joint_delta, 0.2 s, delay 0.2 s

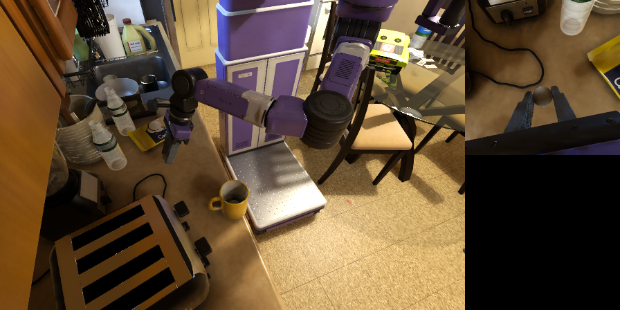R joints 40 84 89 100 116 77 -56, 345 -629 82, 3 -42 -91, -100 -7 0, 32. Torso joints 443. Camera 882 -606 665, -61 23 -76, 35 94 0

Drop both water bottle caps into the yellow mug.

R397533465586459556447490
